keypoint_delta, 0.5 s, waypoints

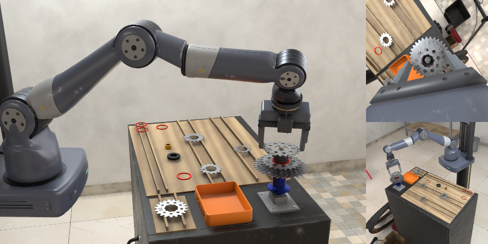R 239 456 1021, 5 94 34, 99 1 -17, 89. Base. Camera 624, -1 36 93, 100 1 0

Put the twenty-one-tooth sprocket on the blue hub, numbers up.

R500505501510499498491499501 B500500500
